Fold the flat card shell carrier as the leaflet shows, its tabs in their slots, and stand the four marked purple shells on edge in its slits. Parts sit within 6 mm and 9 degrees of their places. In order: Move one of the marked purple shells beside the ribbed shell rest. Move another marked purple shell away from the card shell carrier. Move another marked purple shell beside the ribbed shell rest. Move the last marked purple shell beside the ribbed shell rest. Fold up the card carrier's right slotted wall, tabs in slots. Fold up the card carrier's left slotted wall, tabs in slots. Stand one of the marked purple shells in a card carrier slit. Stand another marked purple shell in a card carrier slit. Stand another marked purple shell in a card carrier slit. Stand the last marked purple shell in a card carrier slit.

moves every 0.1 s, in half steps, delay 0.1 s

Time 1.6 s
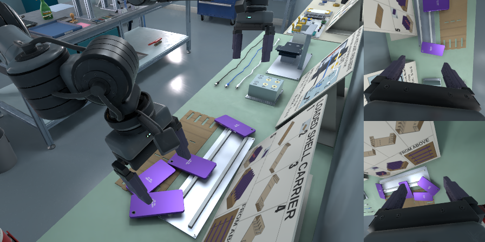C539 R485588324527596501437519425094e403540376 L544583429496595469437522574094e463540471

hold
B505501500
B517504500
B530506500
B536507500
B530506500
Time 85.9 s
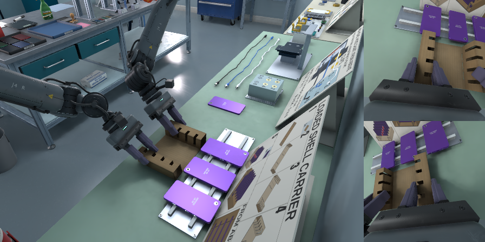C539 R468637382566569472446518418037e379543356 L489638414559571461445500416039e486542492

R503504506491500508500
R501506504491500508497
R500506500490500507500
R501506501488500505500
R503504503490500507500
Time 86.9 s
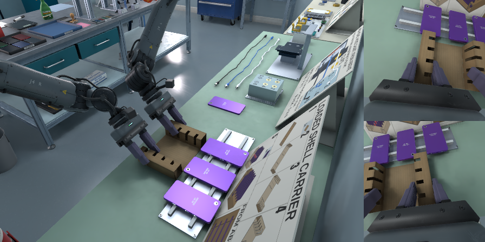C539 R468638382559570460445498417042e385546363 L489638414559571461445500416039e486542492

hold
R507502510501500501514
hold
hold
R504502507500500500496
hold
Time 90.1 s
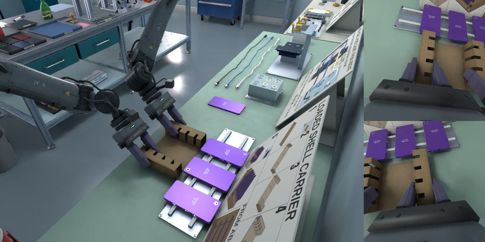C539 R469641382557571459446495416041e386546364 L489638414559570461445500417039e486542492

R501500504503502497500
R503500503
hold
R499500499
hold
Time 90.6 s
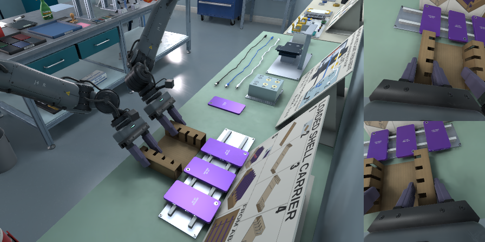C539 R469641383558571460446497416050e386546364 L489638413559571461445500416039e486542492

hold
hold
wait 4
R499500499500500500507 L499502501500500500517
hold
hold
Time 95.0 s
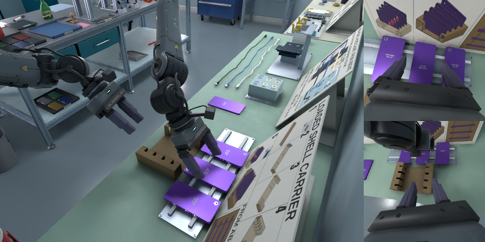C539 R460610387567571478469500405040e375534342 L510632369549581468445500416088e483534459

hold
L500508500
L500518500
L499522499
L499522499
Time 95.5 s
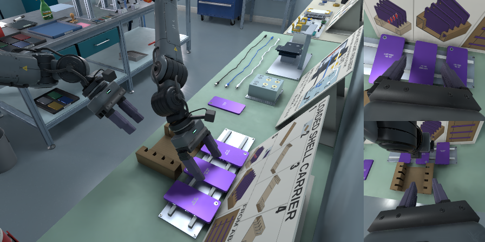C539 R460610387567571478469500405040e375534342 L510635369549581468445500416088e481534458

L500520500
L500518500500500500467
hold
L500502500
hold
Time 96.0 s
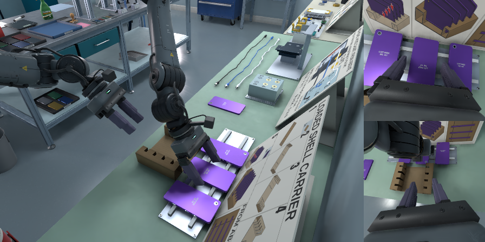C539 R460610387567571478469500405040e375534342 L509639368549581468445500417087e475534453

hold
hold
R503500497499496499488 L500496500
R512496489495484494500 L500480500
R525490480489470488500 L501460499
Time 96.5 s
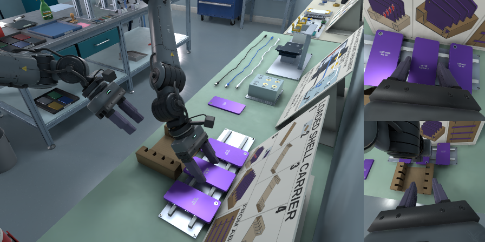C539 R461610387568570479471499404040e375534341 L510639369549581468445500416067e475534453

R541484468484454480500e509456451 L501438499
R548482461478442474500e513446444 L500424500500504506500
R550480457476434471500 L496418501494520520500
R551478455476430471500 L491416505489538535500
R553478457474428469500 L487424512484556550500
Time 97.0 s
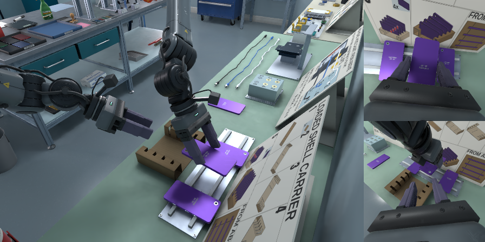C539 R474605376586549511525479405036e378519327 L508618369532585458434488426067e495533474

R551480455474428469500 L481434515481568562500
R548480455474428469500 L477442522481566562500
R547480454474428469500 L479446522484558556500
R543482455474428469500 L482456519488546543500
R541482453474430469500 L488466514492534532500
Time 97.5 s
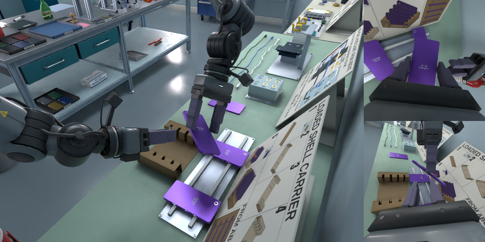C539 R486600365577534554563449442028e389512322 L504603374467577446422445469067e506526480

R537484458477434472500 L493484507495518518500
R533488462480440475500 L497496503
R525492471482454481500 L496500501
R518494481488468487500e555522542
R509498489493484493500e531518531
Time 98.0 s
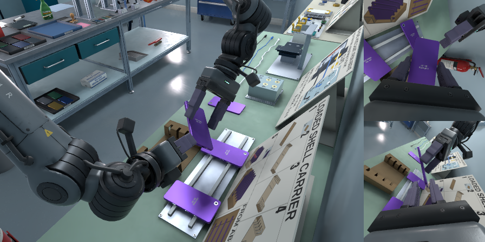C539 R495597354548533582567426491028e410513329 L503600375453571448426436480067e508521474

Re510508510
R497500500500500500500
hold
R501500501
R508506514
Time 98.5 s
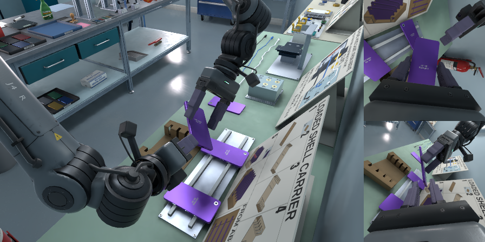C539 R495597353545533583566425495028e414515333 L503600375453571448426436480067e508521474

R513512526e513516523
R517514530503500500500e515520527
R517514530e512516522
R513512526e511512517
R511508520500500500472e509508513
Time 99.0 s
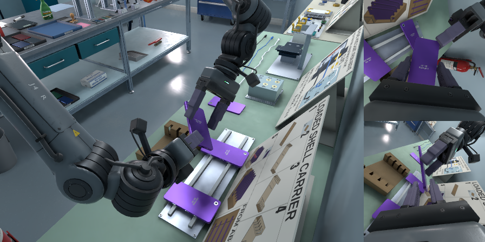C539 R499600361544532584566425494028e417518338 L502600375453571448426436480067e508521474

R505506512e504504507
Re501502501
R500500500
hold
hold
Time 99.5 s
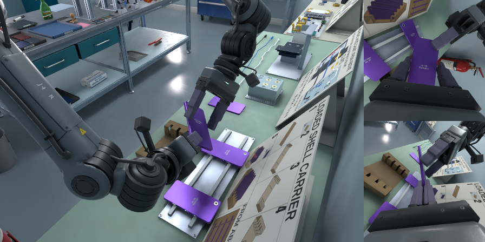C539 R500601363544532584566425494006e418520339 L502600375453571448426436480067e508521474

L500498500500500500521
hold
hold
L501500501
hold
hold
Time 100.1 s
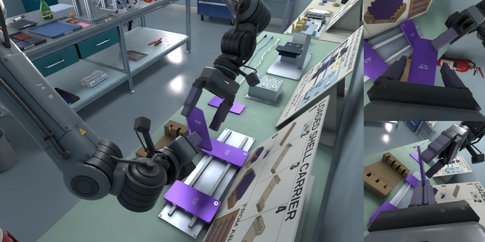C539 R500601363544532584566425494006e418520339 L503600375453571448426436480088e508521474

L501498501
L510486510
R500500503500502503500 L520472522
R491504514502508517500 L531472542500496497500
R478508523506514538500 L533482559500490492500
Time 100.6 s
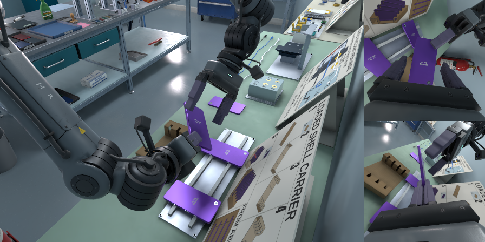C539 R499601363545533583568427493006e418519339 L506596379454572448425437479088e510520477

R462512535508520558500 L531508578501482483500
R449516545509526574500 L528530589502474476500
R441518552508530585500e489440459 L525538594502472473500
R438518557511530591500e480468472 L526538593500472473500
R437518561512528590500 L529538593500472473500
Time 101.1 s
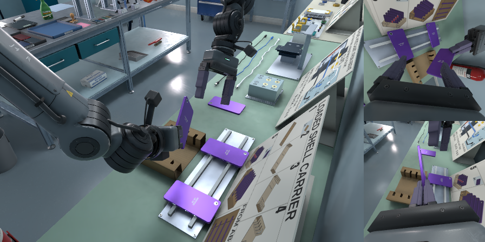C539 R487605375535554576594483469006e417502326 L514601402480579442420453462088e509524507

R437526561511528585500 L529540596502470473500
R444542552507522567500 L529538596502470473500
R452556539505514544500 L526538596500472473500
R469554526502508523500 L526538596500472473500
R483542513501504507500 L527538597501472472500
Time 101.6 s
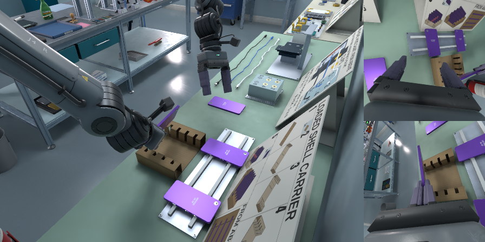C539 R472616388513564576577541452006e417505328 L522611428517580443424473440088e499522534

R493522504 L529538596501472472500
R499506501500500500500 L528538594502472473500
R501500499 L526534587501472475500
L524530579501476477500
L515524563502482482500
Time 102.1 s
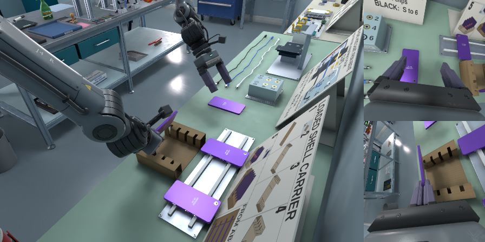C539 R471620389513564576576542451006e418509331 L529621454550573453438491422088e489522546

L511516544501486486500
L508508520
L503504506500498497500
hold
hold
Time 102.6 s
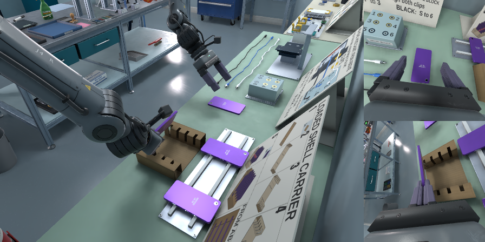C539 R471620389513564576576542451006e418509331 L531623462559569458444497417088e485524547

R500506503503500497500 L503506497
R498512504506500497500 L504512496
R497512503504500499500 L505518493
R500510500 L505520493503500500500
R499506496 L506522495
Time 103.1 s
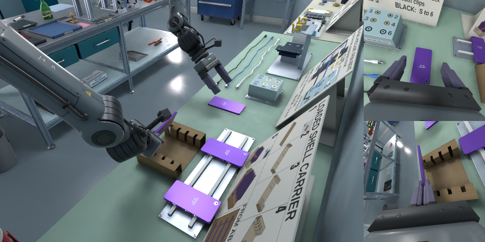C539 R470623390514562577577543452006e417511332 L532627461559569458444497417088e485525546

R497502494 L507524493503498500500
R496502496497500503500 L507524493
R499502499494500503500 L506522492
R504500502496500501500 L507520496
R506500500 L504518496503500500500
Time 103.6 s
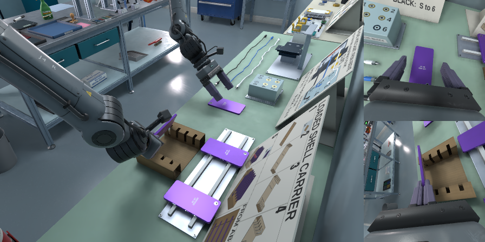C539 R470623389513564576576542451006e418511332 L534633459560569460445498416088e484530541

R506502497 L503516497
R504500499496500496500 L503512497
R497500506489500483500
R488500508481500471500 L501502499
R484504509477500464500e449502474
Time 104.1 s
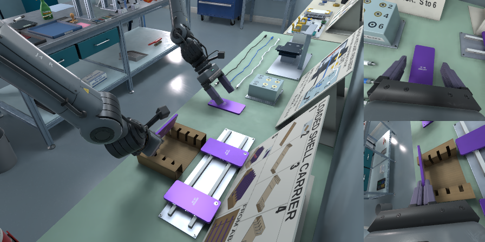C539 R470624389519567571580532449006e417510331 L535636459560570460445499416088e483532538

R486506508479500465500e447508481 L500500500
R490504507487500480500
R497500503496500493500
hold
hold
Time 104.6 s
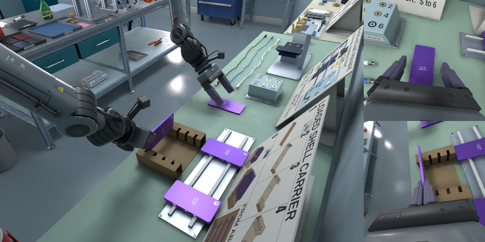C539 R468624391533571563584509446006e408511327 L535636459560570460445499416088e483532538

R497510503495500491500 L500508500500498500500
R495522507491500484500 L500518500
R494524508493500490500 L497522500
R498520504 L497522500501500499500
R503512500 L503520500
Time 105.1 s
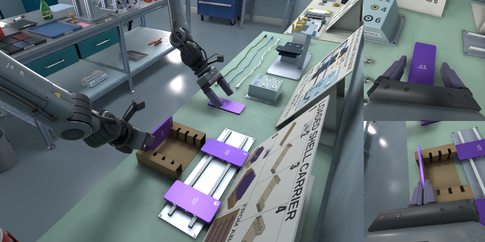C539 R467629392537571559584501446006e406514328 L534640459560570461446500416088e482534535

R501508499500500500517 L501518499499500499467
hold
hold
L500500500
hold
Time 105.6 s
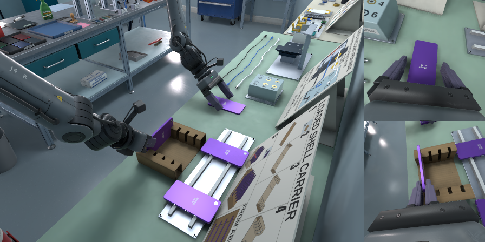C539 R467630392538571560584500446019e407515329 L535643458561569461446500416087e481536533

hold
hold
hold
R500496500 L500496500
R500478500 L500476500
R500456500 L500452500
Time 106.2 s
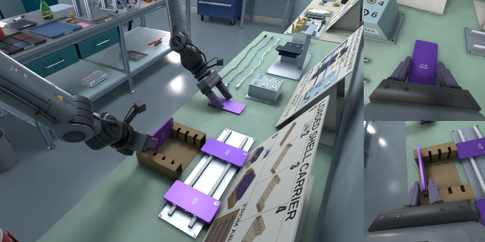C539 R467630392537571559584501446023e407515329 L535643458561569461446500416067e481536533

R501434501 L501428499501500501500
R507422502500498497505 L500414492498506507500
R536426510499488484500 L490416463486524526500e553426549
R567438522498476474500 L478426436477544549500e570420531
R589450532498468469500 L472436425474558563500
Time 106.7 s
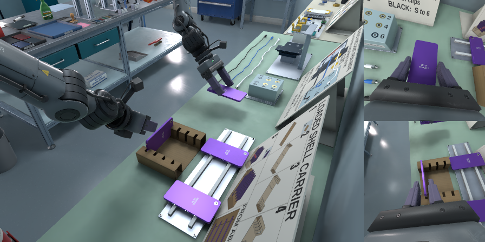C539 R470613393539570560586496449023e405505322 L533624455551572454440492421067e489523545

R594460530497466465500 L462442424472564570500
R594464530496466463500 L458444425470564571500
R599464531497466462500 L460444428472562570500
R598466529497466462500 L471448442477550560500
R589468529497468465500 L480456455483538546500
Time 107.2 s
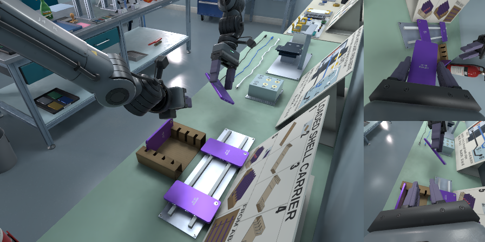C539 R496601402540558571591465478028e422503329 L523608435471563428431434470067e507516532

R570474525497474473500 L488474475489522526500
R553480519498482480500 L498488489495508510500
R529490511499490487500
R510498505
hold
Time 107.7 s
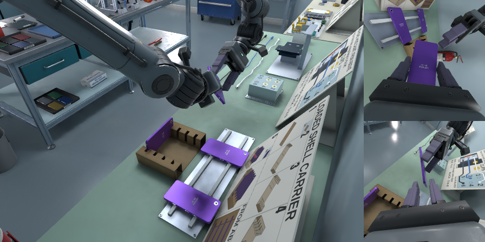C539 R513595408536551578583444499028e434503339 L521602429446548431443419488067e514516514

R500500500500500500500
L500500500
R504506507
R508514517
R510520529501502499500
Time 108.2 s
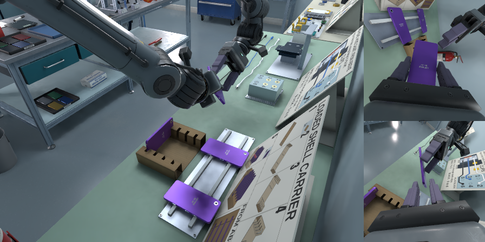C539 R514596408536551578582443499028e435505342 L521602428446548431443419488067e514516514

R513522532
R512520527500502497500
R510514523500502497472
R505510514
hold
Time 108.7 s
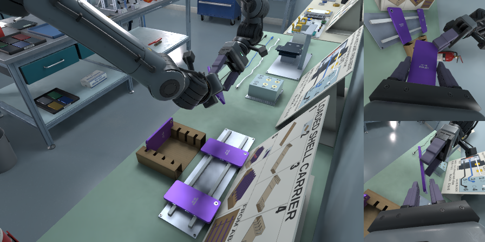C539 R517600415538549578581442497028e436510347 L521602429446548431443419488067e514516514

hold
hold
hold
L500500500500500500521
hold
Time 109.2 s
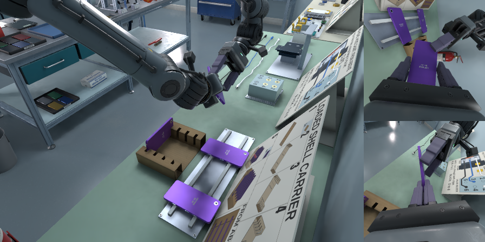C539 R517601416538549578581442497006e437510348 L521602428446548430443419488067e514516515

hold
hold
hold
hold
hold
L507492510
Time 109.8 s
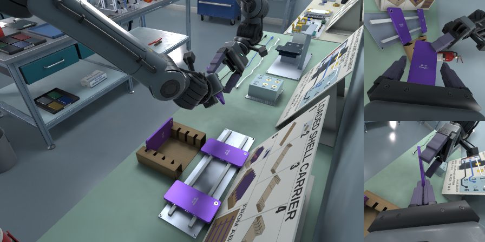C539 R517601416538550578581442497006e437510348 L521602428446548430443419488088e514516514

L517484525
R489502488504504510500 L512488530500498489500
R471506472505512526500 L489500526499496476500
R447512451507520543500 L457522513500492462500
R432514438511526558500 L435538492500490453500
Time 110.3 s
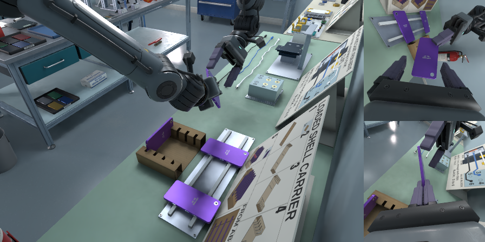C539 R513602412536553577588453491006e435509345 L521601434454554429433427487088e512514524

R422516428512530566500 L424542480499488449500
R419516422513532570500 L422544477498486448500
R415518423514534571500 L421544480499486446500
R414522427511532571500 L420544481499488446500
R423536443509526560500 L426540482498488450500
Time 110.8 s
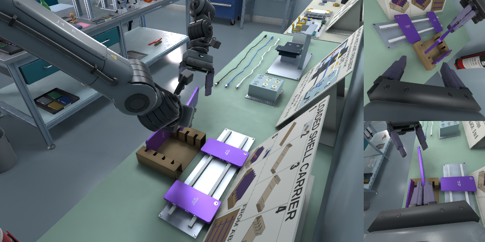C539 R491607392522563575590516460006e424505332 L500612429493567427408466478088e498519540

R436554464507520543500 L433536486499488455500
R452560487505512526500 L445530491501492463500
R472552499 L458522493501494472500
R491532503 L479512495501496483500
R497512503500500500500 L490506498500498494500
